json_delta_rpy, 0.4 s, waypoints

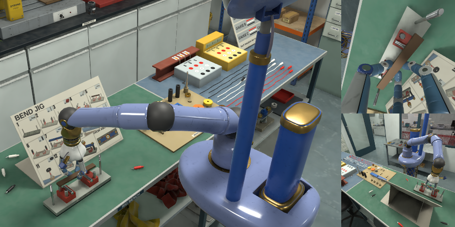R 450 419 100, 1 0 -100, 100 -1 1, 21, tips 0 -22 146, 13 11 147, -14 8 148. Base. Camera -541 1114 1218, 51 -64 -58, -75 -66 5

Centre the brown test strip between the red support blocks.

{"arm": {"position": {"x": 0.6, "y": -0.9, "z": -5.2}, "rotation": {"roll": 0.4, "pitch": -0.1, "yaw": 0.0}, "grip": 0.05, "thumb": {"thumb_x": 0.0, "thumb_y": 9.7, "thumb_z": -4.2}, "index": {"index_x": -1.7, "index_y": -3.8, "index_z": -1.3}, "middle": {"middle_x": 5.9, "middle_y": -8.9, "middle_z": -4.3}}, "base": {"forward": 0.1, "left": -0.2, "turn_left": 0.0}}
